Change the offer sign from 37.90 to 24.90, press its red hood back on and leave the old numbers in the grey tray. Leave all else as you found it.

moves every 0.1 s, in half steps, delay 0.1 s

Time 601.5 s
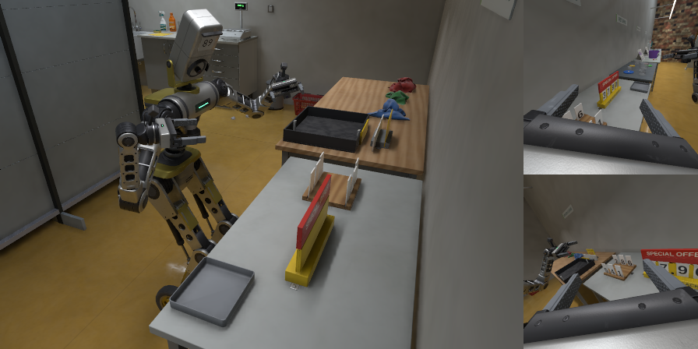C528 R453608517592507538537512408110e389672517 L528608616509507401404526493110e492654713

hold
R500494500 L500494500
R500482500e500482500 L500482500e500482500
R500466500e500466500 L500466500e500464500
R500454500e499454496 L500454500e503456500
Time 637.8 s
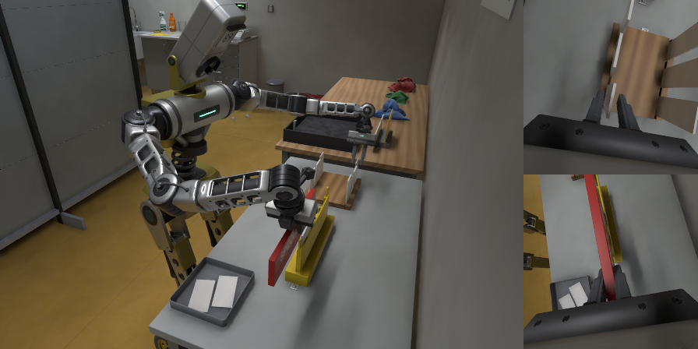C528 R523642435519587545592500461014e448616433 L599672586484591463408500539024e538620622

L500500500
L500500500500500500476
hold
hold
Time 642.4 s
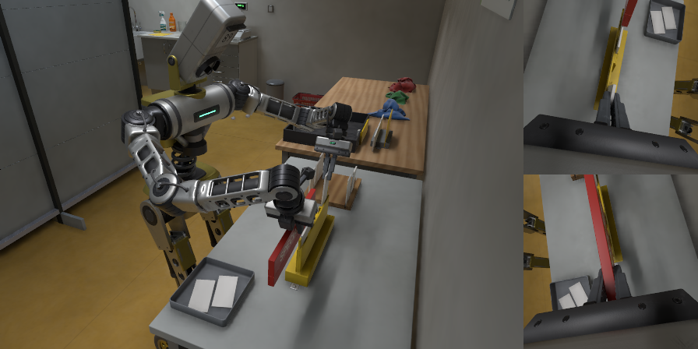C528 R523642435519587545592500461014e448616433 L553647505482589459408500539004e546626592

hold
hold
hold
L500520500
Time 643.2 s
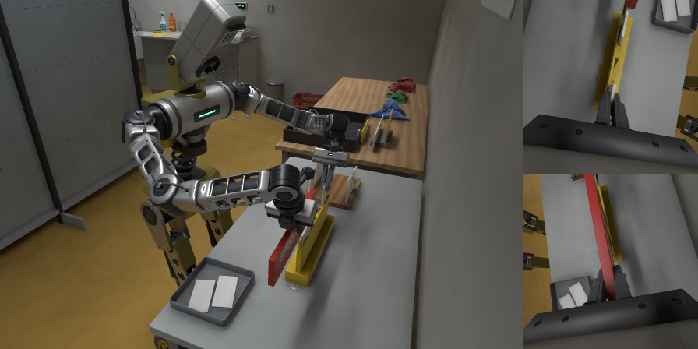C528 R523642435519587545592500461014e448616433 L553657505484591462408500539004e544629592

L499538498502500499520
L500522500
hold
hold
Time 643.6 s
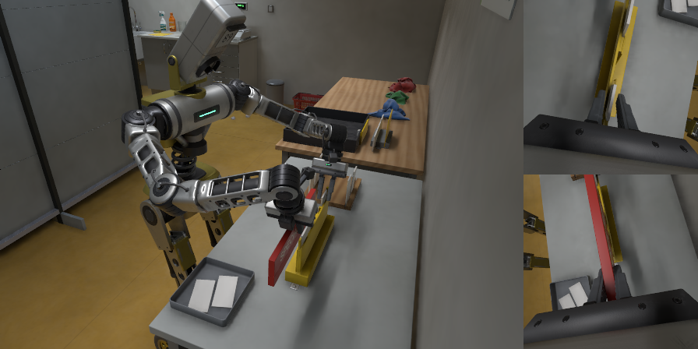C528 R523642435519587545592500461014e448616433 L553664505484592463408500539024e543631593

hold
hold
L503476510
L506452522
L510442542
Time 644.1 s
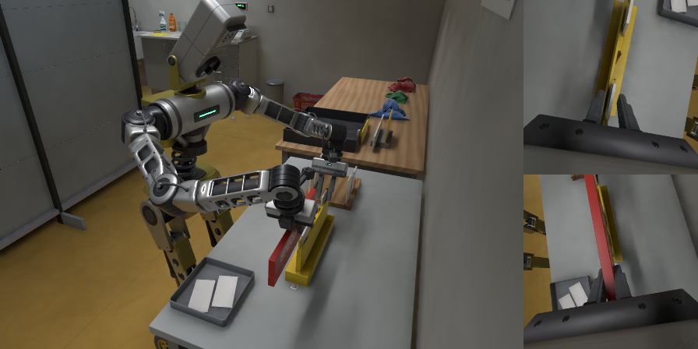C528 R523642435519587545592500461014e448616433 L553660506484591463408500539024e544629594

L510444562498500501500
L509468582
L503496597498500501500
L501506602
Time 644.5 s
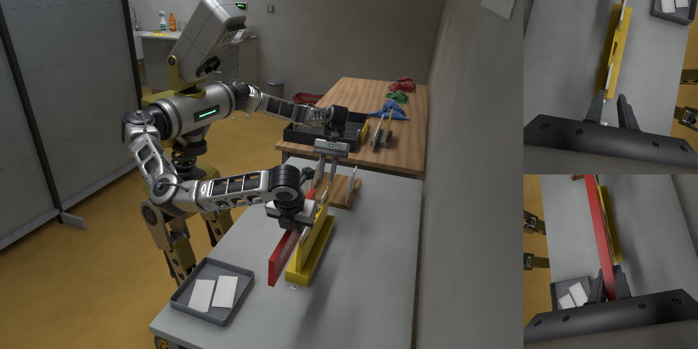C528 R523642435519587545592500461014e448616433 L555651521484591462408500539024e542624611

L501508602499500503500
L501508602497500504500
L501508602
L503508601498500501500
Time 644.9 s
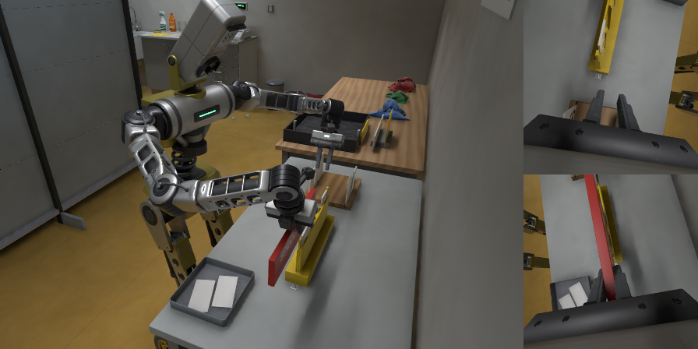C528 R523642435519587545592500461014e448616433 L555653544483590460408500539024e532613633

L502508599498500501500
L503508601498500501500
L503510601498500501500
L512520597
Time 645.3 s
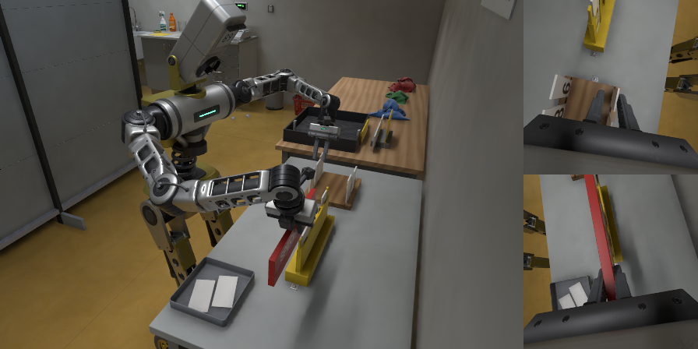C528 R523642435519587545592500461014e448616433 L556655567483589458408500539024e520589646

L519530589
L518532569
L517526548500502500500
L510516524
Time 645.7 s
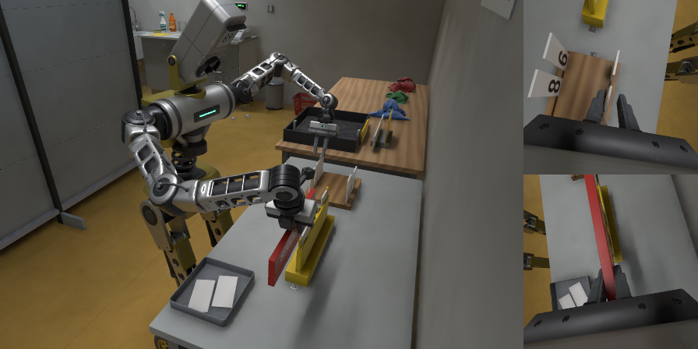C528 R523642435519587545592500461014e448616433 L559661584483589458408500539024e516583647

hold
hold
hold
hold
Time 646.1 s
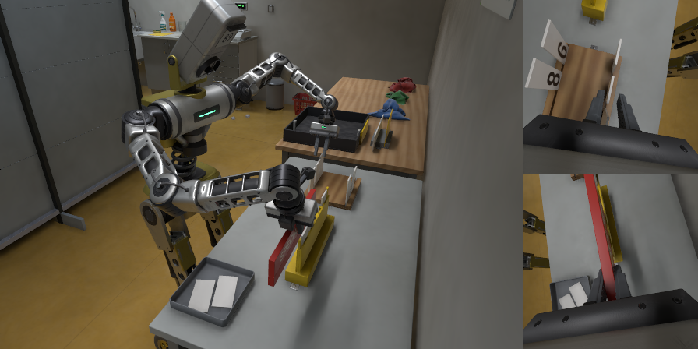C528 R523642435519587545592500461014e448616433 L560662586482589458408500539024e516583647

L497520488
L492540479
L491546478
L493540481
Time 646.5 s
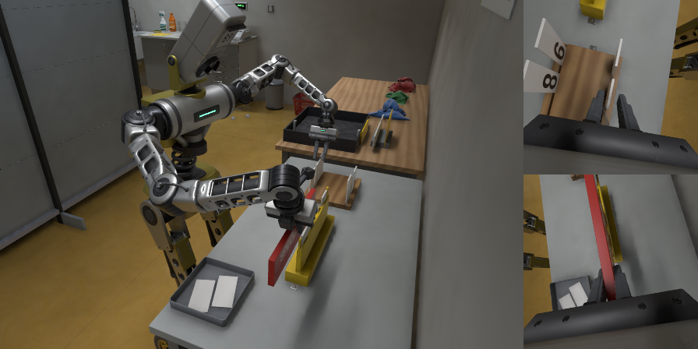C528 R523642435519587545592500461014e448616433 L559668583482589458408500539024e519588646

L497522488
L498506496
hold
L500500500500500500476
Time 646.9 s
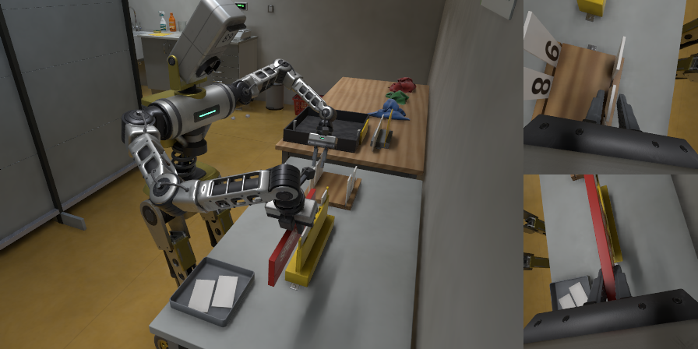C528 R523642435519587545592500461014e448616433 L558672581482589458408500539024e520590646

hold
hold
hold
hold
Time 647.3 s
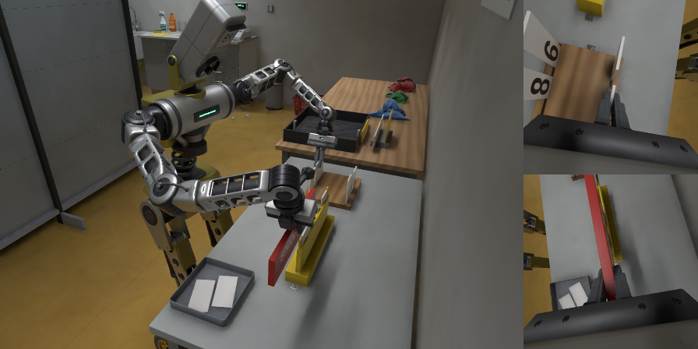C528 R523642435519587545592500461014e448616433 L558672581482589458408500539004e520590646

hold
L502476499
L502448499500500500500
L508430494
L511424486
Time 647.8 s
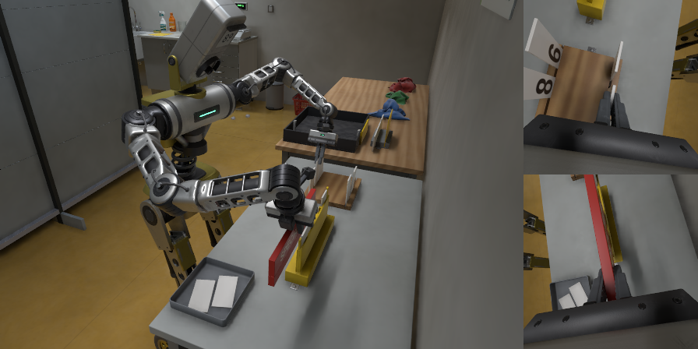C528 R523642435519587545592500461014e448616433 L558665580482589458408499539004e518586646

L519420471
L522420454
L508436434496500502500
L487454415495500503500
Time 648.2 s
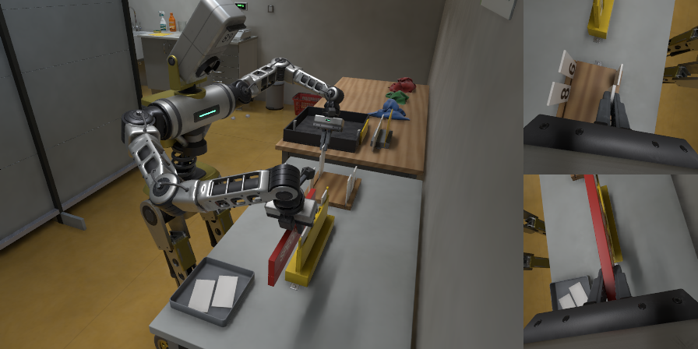C528 R523642435519587545592500461014e448616433 L562647572482589458408499539004e522593645

L473470404495500503500
L467480400494500501500
L465484401494500501500
L465484401495500503500
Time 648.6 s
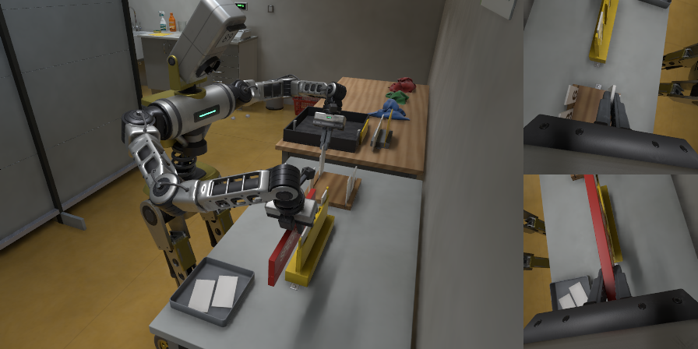C528 R523642435519587545592500461014e448616433 L556641551480587454408500539004e532612634

L465484401495500503500e543548425
L464484400493500504500
L465484401493498504500
L466484403494498501500
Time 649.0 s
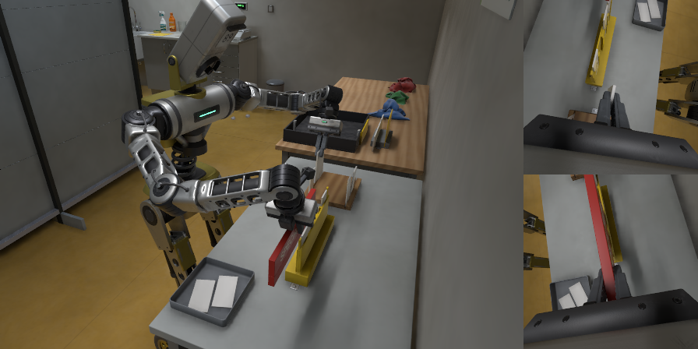C528 R523642435519587545592500461014e448616433 L548637529478584451408499539004e541622616

L471488401494500501500
L477494398493500504500
L490504398
L502514405
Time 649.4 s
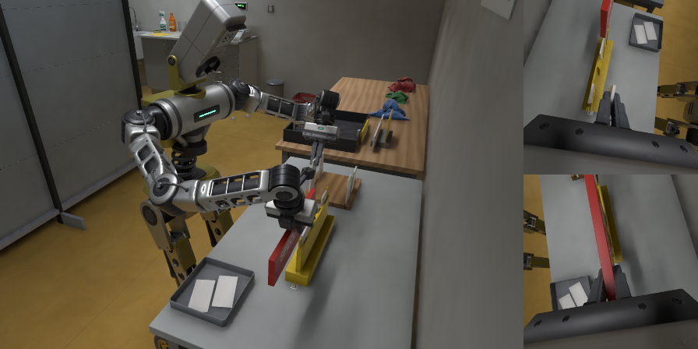C528 R523642435519587545592500461014e448616433 L542635506477582447408499539004e546625595

L508516425499500498500
L509514446
L507508474
hold
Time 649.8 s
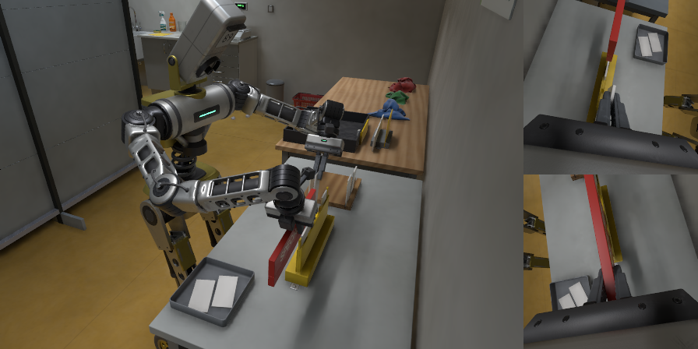C528 R523642435519587545592500461014e448616433 L544639491477582447408500539004e546626584

L501500502
hold
L502502499
L506510499
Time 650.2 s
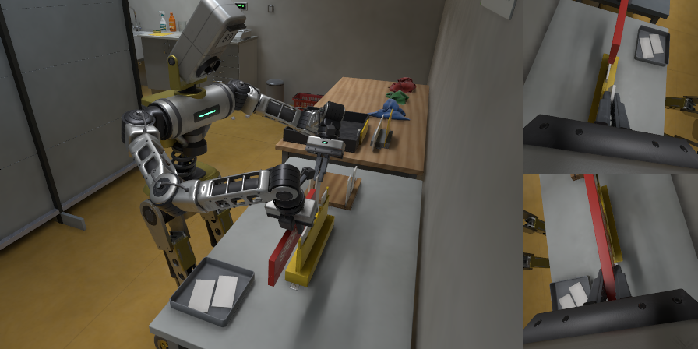C528 R523642435519587545592500461014e448616433 L544639491478582447408500539004e546626584

L510518497
L512520497
L512516497
L510508502
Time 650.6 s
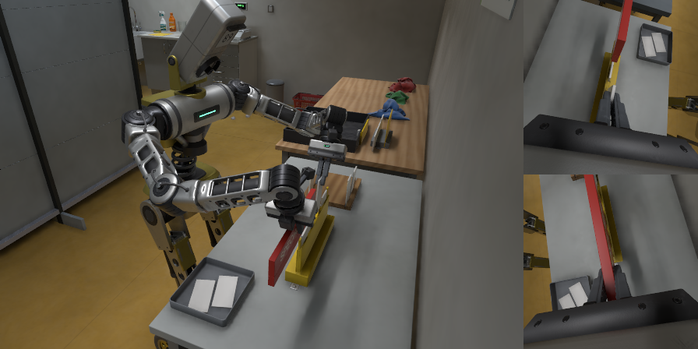C528 R523642435519587545592500461014e448616433 L546642491478582447408500539004e545627584

L505502506
L504502509
L504504507
L500508500505500497500
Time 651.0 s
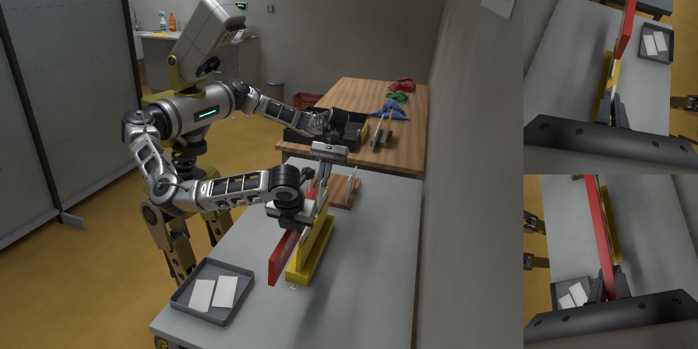C528 R523642435519587545592500461014e448616433 L547643492477582447408500539004e545628585

L497514495511500495500
L495522489516500492500
L494528487518500491500
L496518491513500494500
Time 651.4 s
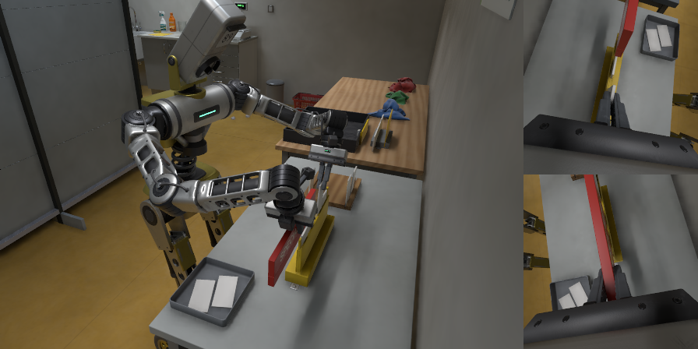C528 R523642435519587545592500461014e448616433 L546647490481587454408500539004e546626580

L499506498
hold
hold
L500518500
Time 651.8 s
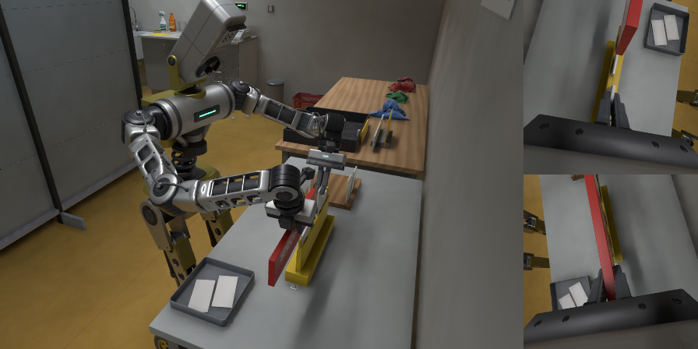C528 R523642435519587545592500461014e448616433 L546649489482589457408500539004e546626579

L500538500
L499548498
L499550498
L499546498
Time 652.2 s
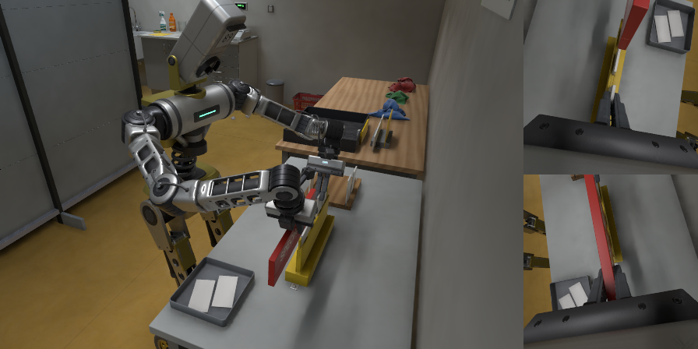C528 R523642435519587545592500461014e448616433 L546657489482589458408500539004e544630580

L500538500500500500520
L498520501
L498506501
hold
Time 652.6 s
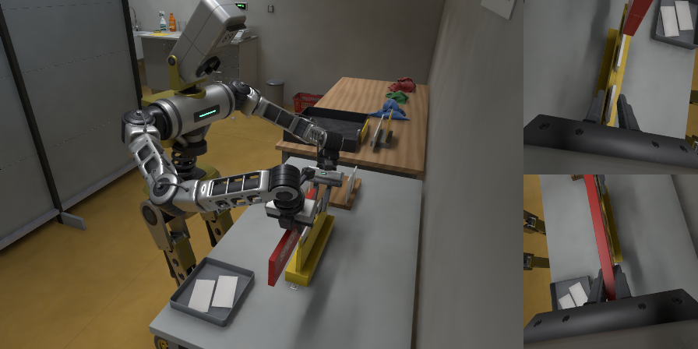C528 R523642435519587545592500461014e448616433 L546664489482589458408500539024e543632581

hold
hold
L505476511
R502500504 L511452523
R508500521 L518438542
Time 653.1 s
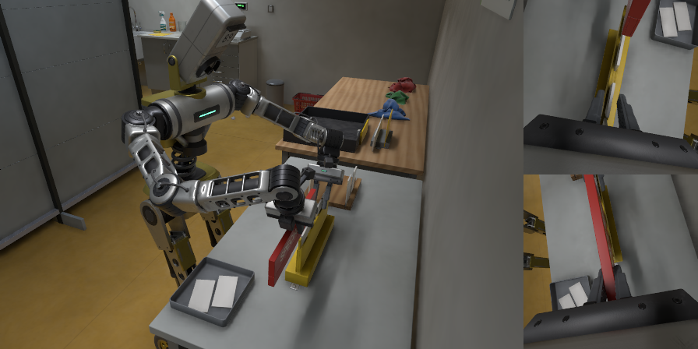C528 R523642436519587545592500461014e448616433 L547658491482589457408500539024e544630583

R517502543 L525438561
R527504565 L532454578
R534504579 L538476591
R535502585 L540488596
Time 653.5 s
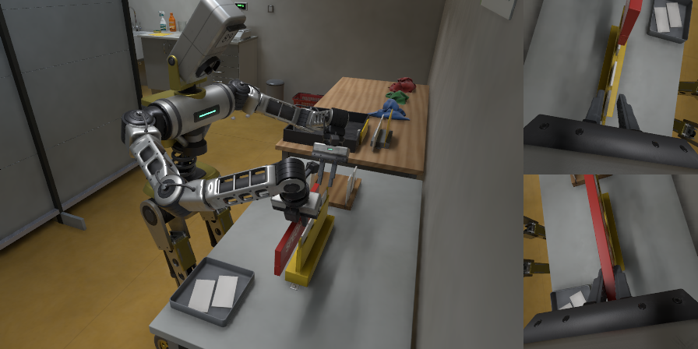C528 R529643449519588545592500461014e452619436 L554648508483589457408501539024e546625597

R536502587 L540490594
R537504589 L537490593
R537506589 L536490587
R535508585 L530492570
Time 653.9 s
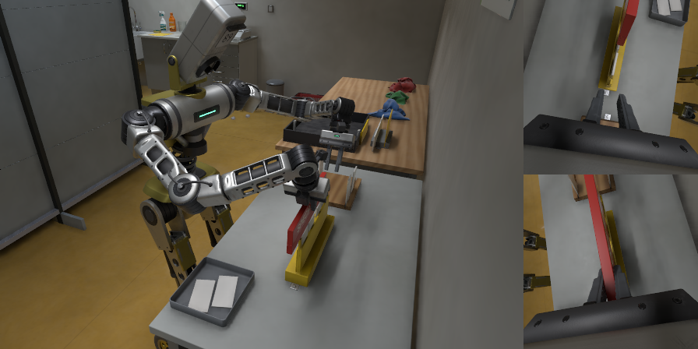C528 R537644468519588545592500461014e459620443 L562646529482589457408501539024e542620614

R534512579 L521496548503500501500
R526514563e527512533 L510498524
R518514542
R509508522 L500500500
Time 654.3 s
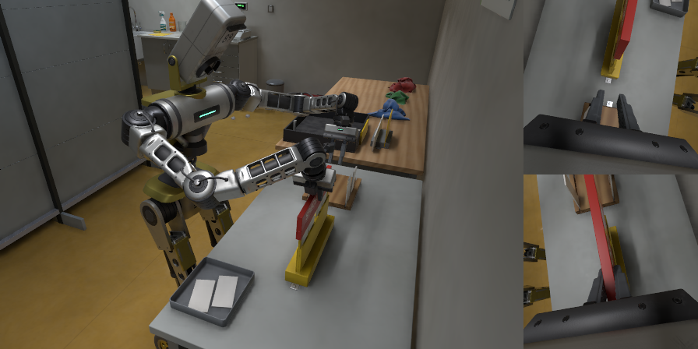C528 R543647483518587545592500461014e465622450 L565645535482589458408500539024e541619618

hold
hold
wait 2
R500506500
R500512500
